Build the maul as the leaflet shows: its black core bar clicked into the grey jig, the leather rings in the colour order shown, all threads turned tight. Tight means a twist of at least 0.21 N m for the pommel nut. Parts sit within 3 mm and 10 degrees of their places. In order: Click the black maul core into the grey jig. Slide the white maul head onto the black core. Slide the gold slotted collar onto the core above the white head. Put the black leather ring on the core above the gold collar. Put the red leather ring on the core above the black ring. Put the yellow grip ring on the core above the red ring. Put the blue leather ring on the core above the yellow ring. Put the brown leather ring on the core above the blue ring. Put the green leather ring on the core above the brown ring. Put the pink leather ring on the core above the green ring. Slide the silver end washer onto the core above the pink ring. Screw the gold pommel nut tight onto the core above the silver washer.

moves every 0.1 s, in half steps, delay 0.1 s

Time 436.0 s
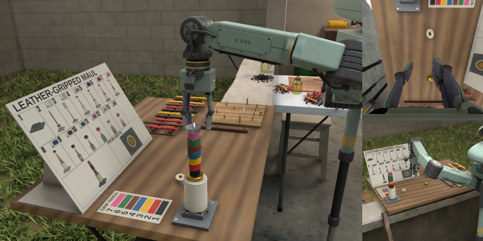C522 R509588462498600495405500532046e590542425

R499556587506500499500e458524512
R500552583506500499500
R499550579504500499500
R499538561502500498500
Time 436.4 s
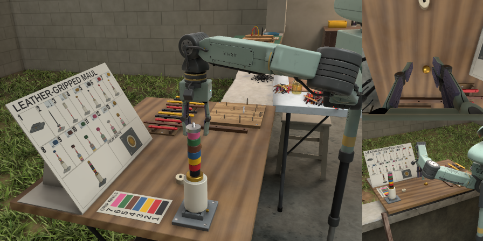C522 R509600481499600498405500532046e581546427

R500528542
R499514520502500500500
hold
hold
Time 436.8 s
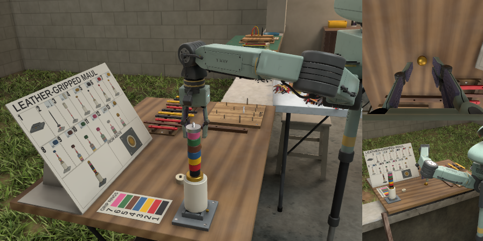C522 R509607490500600499405501532046e575548430

hold
hold
R502512500
R502524502
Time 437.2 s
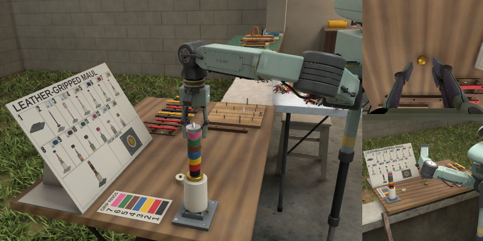C522 R508607490500600499405500532046e576548430

R502536502
R502540500
R500536500
R500528500
